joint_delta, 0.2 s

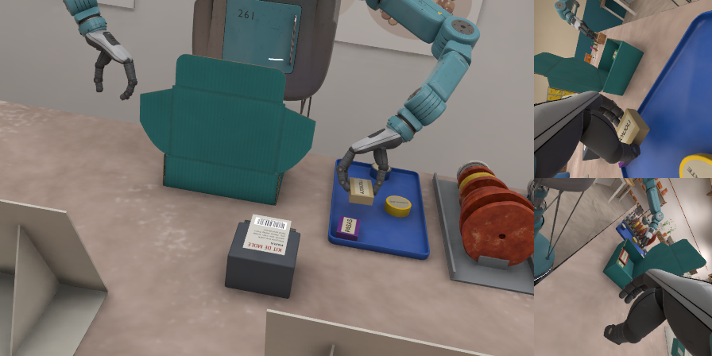R joints 29 72 -26 115 94 -61 -55, 427 -302 141, 20 -4 -98, 21 98 0, 54, tips 15 12 124, 21 81 125, 4 81 125. L joints 66 59 -75 81 112 -44 -93, 558 306 70, 42 2 -91, -4 100 0, 45, tips 15 -17 124, 21 -77 125, 4 -77 125. Torso joints 297. Base. Camera 1772 187 747, -87 -6 -50, -14 98 12

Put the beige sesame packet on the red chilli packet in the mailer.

R499502501502501501501500t500500500i500500500m500500500 L526531471561490516543486t501480496i500513497m500508498 B500500500
